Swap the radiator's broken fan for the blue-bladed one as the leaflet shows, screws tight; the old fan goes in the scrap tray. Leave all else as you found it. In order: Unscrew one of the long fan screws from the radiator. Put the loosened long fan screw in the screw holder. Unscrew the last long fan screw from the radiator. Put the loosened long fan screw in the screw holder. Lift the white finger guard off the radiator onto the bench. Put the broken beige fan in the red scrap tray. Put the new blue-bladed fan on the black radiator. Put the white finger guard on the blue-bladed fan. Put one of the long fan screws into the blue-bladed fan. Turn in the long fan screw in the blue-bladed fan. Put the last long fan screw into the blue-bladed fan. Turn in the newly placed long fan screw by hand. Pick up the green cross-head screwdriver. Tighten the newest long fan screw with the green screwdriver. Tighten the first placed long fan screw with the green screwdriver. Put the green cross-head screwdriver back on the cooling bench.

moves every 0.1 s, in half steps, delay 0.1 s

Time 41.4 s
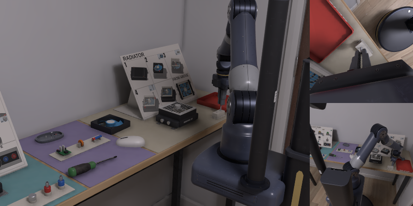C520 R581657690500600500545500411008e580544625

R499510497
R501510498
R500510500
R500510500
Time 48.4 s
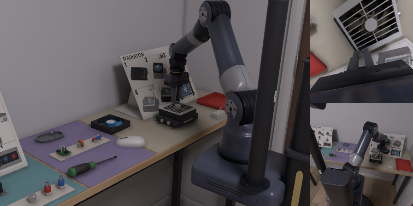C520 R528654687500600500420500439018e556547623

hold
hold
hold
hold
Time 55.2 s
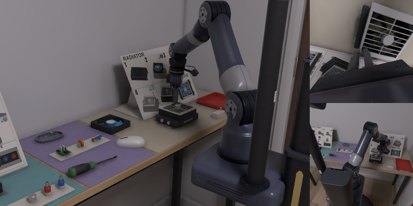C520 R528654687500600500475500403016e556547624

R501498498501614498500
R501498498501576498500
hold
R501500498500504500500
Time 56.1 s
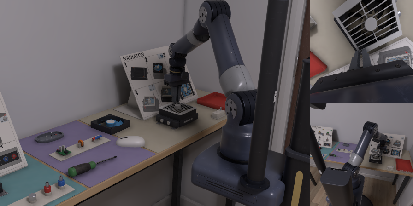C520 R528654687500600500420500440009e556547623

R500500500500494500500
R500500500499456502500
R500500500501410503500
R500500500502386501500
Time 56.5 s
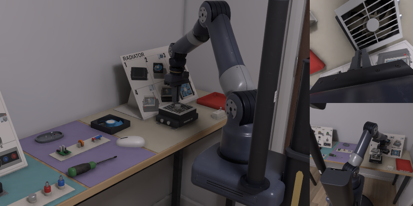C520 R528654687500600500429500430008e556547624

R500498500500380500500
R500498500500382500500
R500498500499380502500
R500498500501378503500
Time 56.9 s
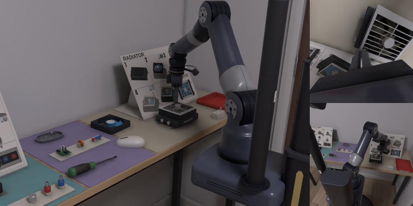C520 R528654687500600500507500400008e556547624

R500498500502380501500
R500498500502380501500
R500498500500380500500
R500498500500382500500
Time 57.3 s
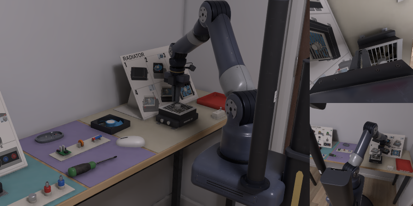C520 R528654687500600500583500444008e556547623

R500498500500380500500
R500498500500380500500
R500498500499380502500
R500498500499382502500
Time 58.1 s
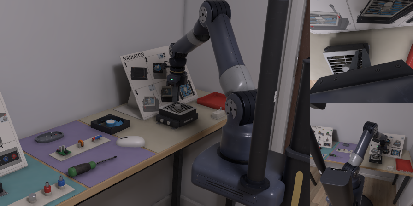C520 R528654687500600500538500593008e556547623

R500498500500382500500
R500498500499380502500
R500498500499380502500
R500498500502382501500
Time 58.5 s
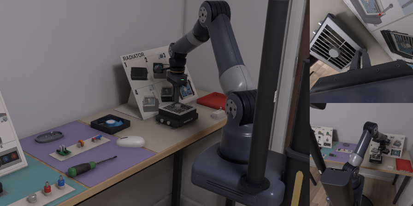C520 R528654687500600500451501587008e556547624

R500498500502382501500
R500498500501382503500
R500498500499384502510
R500498500500424500508
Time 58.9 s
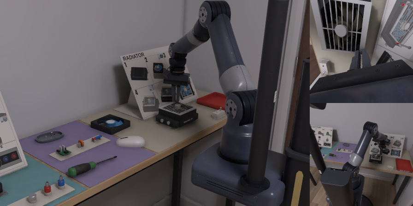C520 R528654687500600500402500518008e556547623

R501500498500470500500
hold
R502498497502506501500
R501498498500546500500
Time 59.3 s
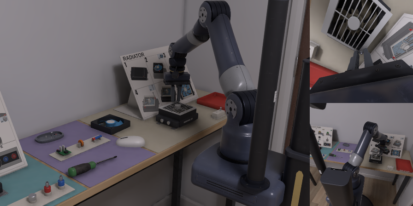C520 R528654687500600500401500483016e556547624

R501498498500592500500
R500500500500614500500
R501498498500618500500
R501498498500618500500
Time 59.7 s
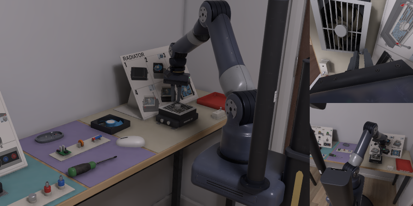C520 R528654687500600500408500539016e556547623

R501498498501620498500
R500500500501618498500
R500500500500620500500
R501498498500620500500
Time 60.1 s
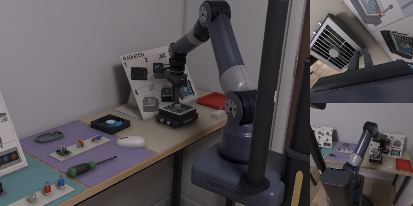C520 R528654687500600500471500596016e556547623

R501498498500620500500
R501498498500620500500
R501500498500620500500
R501500498500618500500
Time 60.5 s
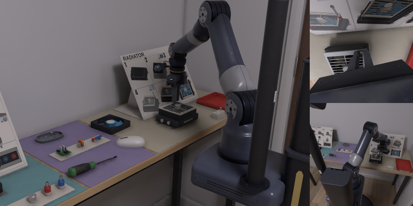C520 R528654687500600500558500582016e556547623

R501498498500620500500
R501498498500618500500
R502498501500620500500
R500500500500618500500
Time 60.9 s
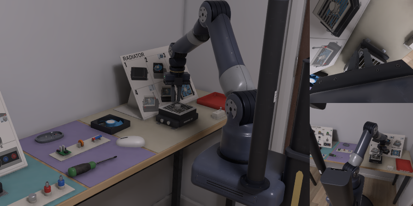C520 R528654687500600500600500507016e556547623

R501500498500618500500
R501498498500618500500
R501498498500618500500
R501498498501618498500
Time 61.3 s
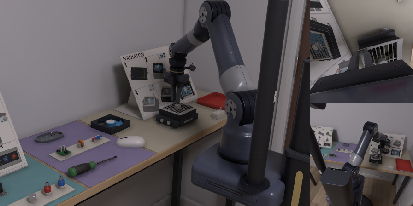C520 R528654687500600500568500427016e556547623

R501498498501620498500
R501498498500620500500
R501500498500618500500
R500500500500618500500
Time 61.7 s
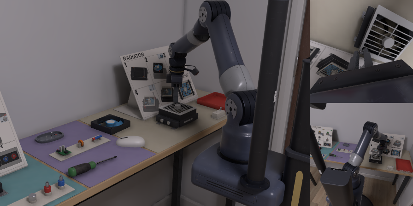C520 R528654687500600500486500401016e556547623

R500498500500614500500
R503498499500576500500
hold
R501498498501506498500
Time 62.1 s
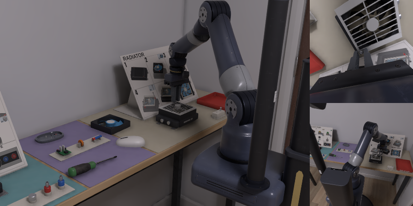C520 R528654687500600500422499438016e556547624

hold
hold
R501500498500498500484
hold
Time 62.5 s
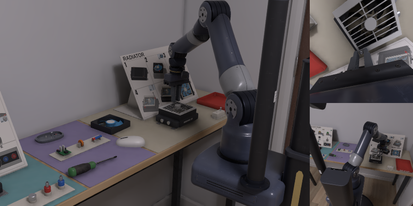C520 R528653687500600500420500440016e556547623

hold
hold
R501498498499494502500
R501498498499456502500
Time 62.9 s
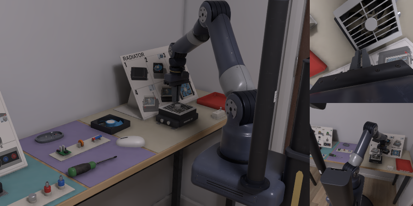C520 R528654687500600500421500439008e556547623

R501500498501410503500
R501500498502386501500
R500500500500384500500
R500500500500382500500
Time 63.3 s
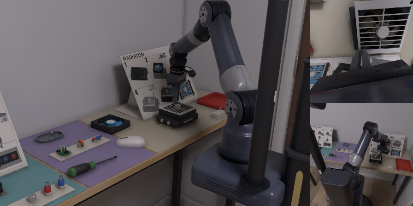C520 R528654687499600500465500406007e556547623

R500500500500380500500
R500500500502382501500
R500500500501380503500
R500500500499380502500
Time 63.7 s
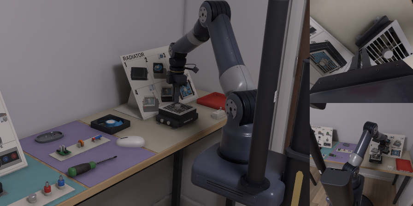C520 R528653687500600500550500413007e556547623

R500500500500380500500
R500500500502380501500
R500500500502382501500
R500500500502382501500
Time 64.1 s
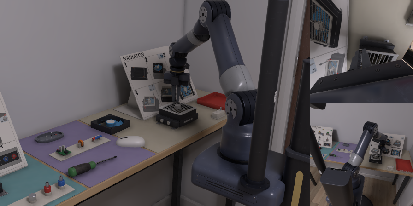C520 R528653687500600500599500486007e556547623

R500500500502378501500
R500500500500382500500
R500500500500382500500
R500500500502382501500
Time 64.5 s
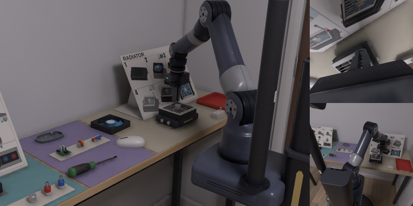C520 R528653687500600500573500568007e556547623

R500500500502380501500
R498500499500380500500
R498500499500380500500
R498500499501380503500
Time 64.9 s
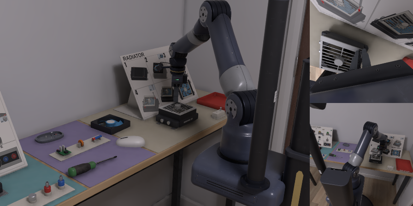C520 R528653687500600500493500600007e556547623

R498500499501380503500
R500500500502382501500
R500500500500382500500
R500500500500382500500
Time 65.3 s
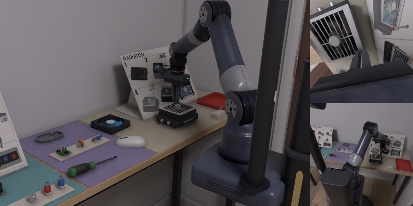C520 R528653687499600500418500557007e556547623

R498500499502386501510
R498500499502424501508
R498500499499470502500
hold
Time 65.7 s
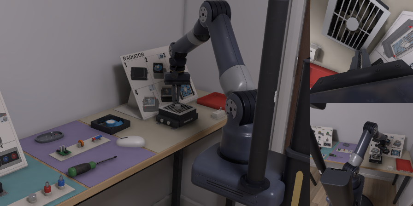C520 R528653687500600500401500485007e556547623

hold
R500500500502502501500
hold
R501500498
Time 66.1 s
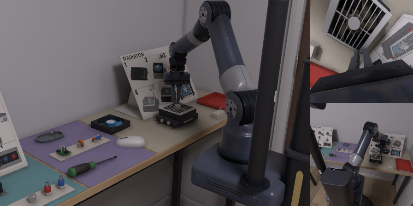C520 R528653687499600500401499483016e556547624

R501500498500506500500
R501498498500544500500
R501498498500590500500
R501498498500614500500
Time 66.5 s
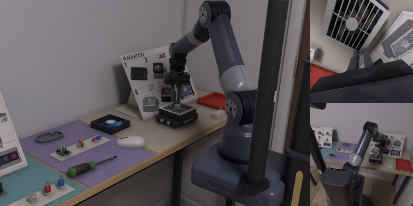C520 R528654687499600500400499496015e556547623

R501500498498620499500
R501498498498620499500
R501498498500618500500
R501498498500618500500
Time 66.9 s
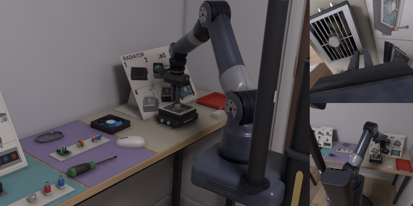C520 R528654687499600500433500574015e556547623

R502500501500620500500
R502500501498618499500
R501498498498618499500
R501498498500618500500
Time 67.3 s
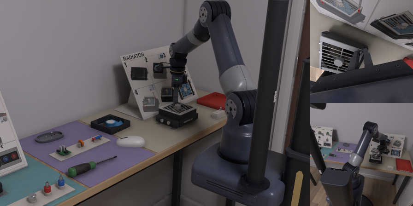C520 R528654687499600500516500599015e556547624

R501498498500620500500
R501500498500620500500
R501500498498620499500
R501498498498620499500
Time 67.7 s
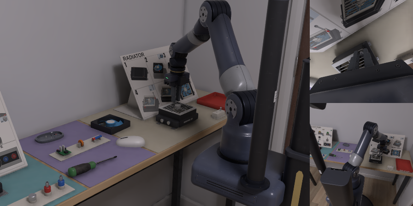C520 R528654687499600500587501550015e556547623

R500498500500620500500
R500498500500620500500
R501498498500620500500
R501500498500620500500
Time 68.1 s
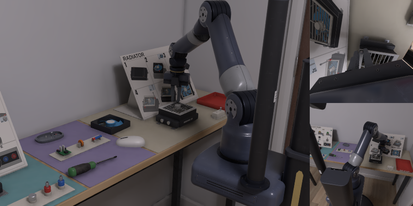C520 R528654687499600500593501464015e556547623

R501500498500618500500
R501498498498618499500
R501498498498618499500
R500500500500618500500
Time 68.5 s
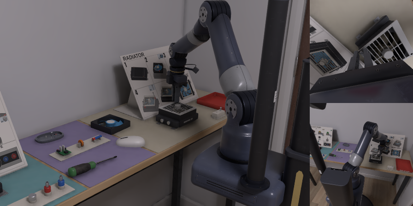C520 R528654687500600500530500405015e556547623

R501500498500620500500
R501498498500618500500
R501498498501612498500
R501498498501574498500
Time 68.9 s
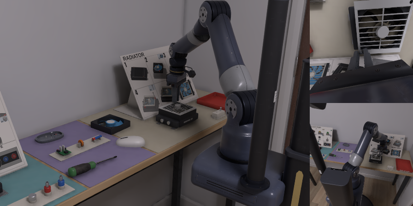C520 R528654687499600500445499417015e556547623

R501498498500528500500
hold
hold
R500500500500500500485
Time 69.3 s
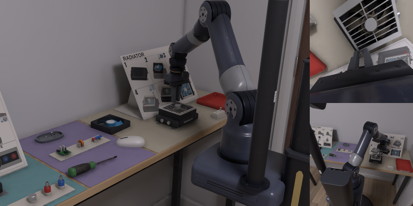C520 R528654687500600500421500439015e556547623

hold
hold
R501498498
hold
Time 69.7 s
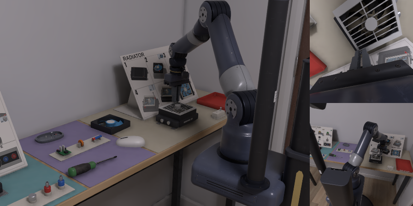C520 R528654687500600500421500439008e556547623

hold
R501498498500478500500
R501498498500432500500
R501498498500396500500
R501498498500382500500
